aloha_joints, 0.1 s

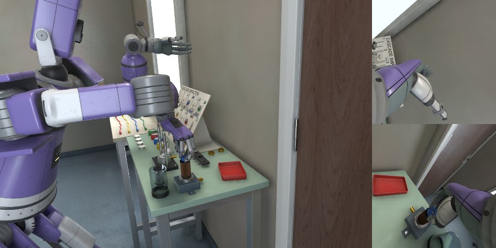R joints 120 -1 -102 99 71 -109 146, 441 57 117, 0 0 -100, 67 -74 0, 18, tips 16 29 124, 24 62 125, 5 62 125, -10 40 62. L joints 68 48 23 132 35 -98 123, 483 400 498, 94 -33 3, -32 -90 28, 96, tips 15 12 123, 21 -106 124, 4 -106 125, -13 -107 122. Torso joints 421. Base. Camera 443 -757 473, 1 96 -28, 100 -4 -8
[1.180, 0.836, 0.394, 2.301, 0.605, -1.705, 2.145, 1.00, 0.015, 0.012, 0.123, 0.021, -0.106, 0.124, 0.004, -0.106, 0.125, -0.013, -0.107, 0.122, 2.086, -0.021, -1.776, 1.724, 1.234, -1.909, 2.550, 0.19, 0.016, 0.029, 0.124, 0.024, 0.062, 0.125, 0.005, 0.062, 0.125, -0.010, 0.040, 0.062, 0.421, 0.000, 0.000, 0.000]

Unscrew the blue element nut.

[1.172, 0.832, 0.396, 2.303, 0.601, -1.703, 2.143, 1.00, 0.015, 0.012, 0.123, 0.021, -0.106, 0.124, 0.004, -0.106, 0.125, -0.013, -0.107, 0.122, 2.140, 0.103, -1.832, 1.939, 1.052, -1.689, 2.213, 0.02, 0.020, 0.066, 0.106, 0.020, 0.042, 0.117, 0.005, 0.042, 0.116, -0.010, 0.041, 0.059, 0.422, 0.000, 0.000, 0.000]
